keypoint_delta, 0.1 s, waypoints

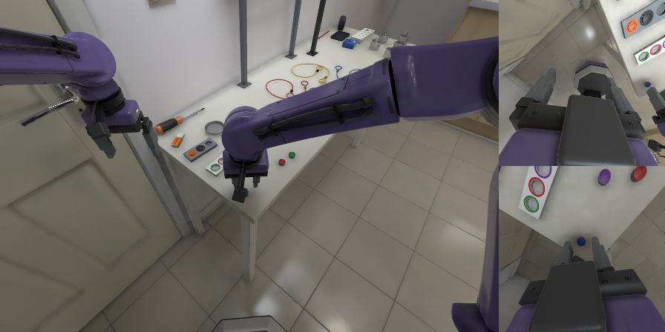R -9 470 343, -1 98 21, 100 0 7, 38. L -277 387 375, 0 100 0, 100 0 7, 94. Camera 526, 0 77 64, 100 0 0

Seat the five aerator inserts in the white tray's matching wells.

R499503501 L500500500
